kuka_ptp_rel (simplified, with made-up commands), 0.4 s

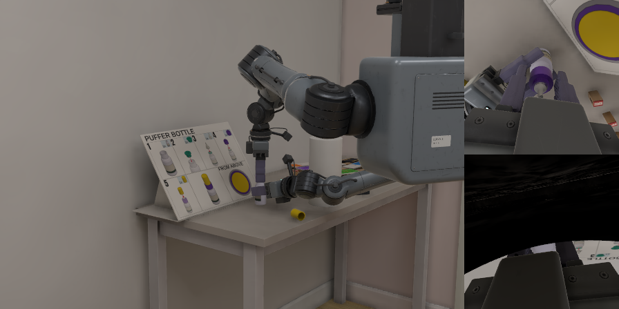R joints 55 5 -94 75 29 -45 -120, 639 151 45, 90 36 -24, -37 93 0, 35. L joints 108 7 -133 59 -62 35 -147, 637 151 90, 1 0 -100, 93 -36 0, 42. Torso joints 467. Base. Camera -1174 918 510, 92 -34 -17, -35 -94 0

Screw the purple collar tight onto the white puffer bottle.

R: GRIP(30.3)
L: PTP_REL {A1 -4.46, A2 1.29, A3 10.07, A4 -4.88, A5 -9.55, A6 -6.89, A7 38.69}
